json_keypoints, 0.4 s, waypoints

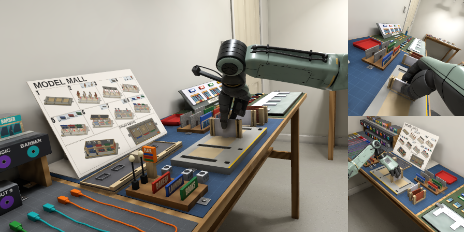R 567 -161 66, 25 -16 -96, -34 -94 7, 0, tips 19 47 148, 30 67 150, 8 66 149, -14 51 67. Base. Camera 523 670 281, 24 -95 -21, -97 -23 -10
{"arm": {"points": [536.9, -142.6, 181.1, 570.1, -152.0, 65.7, 563.3, -170.9, 67.0], "thumb": [19.1, 47.3, 148.4], "index": [30.2, 66.7, 150.0], "middle": [7.6, 66.3, 149.3], "ring": [-13.5, 51.4, 66.9]}, "base": [0.0, 0.0, 0.000]}

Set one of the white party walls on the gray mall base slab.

{"arm": {"points": [536.4, -142.5, 180.1, 570.5, -149.6, 64.6, 562.2, -172.8, 66.2], "thumb": [19.1, 44.6, 148.7], "index": [30.4, 69.1, 150.1], "middle": [7.7, 68.7, 149.4], "ring": [-13.5, 51.4, 66.8]}}
